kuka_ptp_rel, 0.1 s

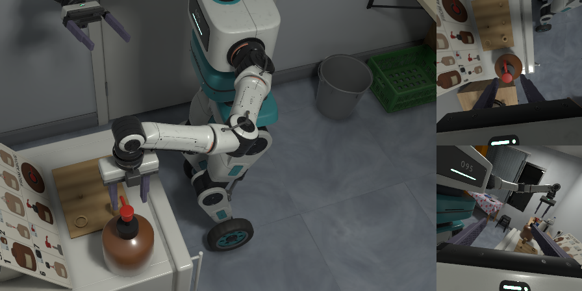R joints 50 32 -35 86 -44 87 -84, 415 -41 273, -41 91 -7, 86 41 30, 128. L joints 115 61 -91 59 -92 113 -89, 478 539 287, 2 2 -100, -100 -7 -2, 61. Torso joints 375. Base. Camera 611 1289 1522, -26 -55 -79, -95 30 10

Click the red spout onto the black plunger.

L: PTP_REL {A1 1.55, A2 3.42, A3 1.10, A4 8.03, A5 -0.22, A6 0.19, A7 4.16}
